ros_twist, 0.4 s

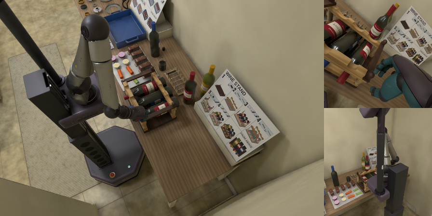R 267 -204 218, 0 0 -100, 100 0 0, 32, tips 14 23 124, 24 70 125, 6 70 126, -10 40 66, -22 39 59. Base. Camera 165 -731 1255, 20 44 -87, 90 -45 -2

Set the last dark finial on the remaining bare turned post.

twist: {linear: {x: -0.001, y: 0.001, z: 0.058}, angular: {x: 0.00, y: 0.00, z: 0.00}}
gripper: {position: 0.032}
thumb: {thumb_x: 0.000, thumb_y: 0.000, thumb_z: 0.000}
index: {index_x: 0.000, index_y: 0.000, index_z: 0.000}
middle: {middle_x: 0.000, middle_y: 0.000, middle_z: 0.000}
ring: {ring_x: 0.000, ring_y: 0.000, ring_z: 0.000}
little: {little_x: 0.000, little_y: 0.000, little_z: 0.000}
cmd_vel: {linear: {x: 0.000, y: 0.000}, angular: {z: 0.000}}
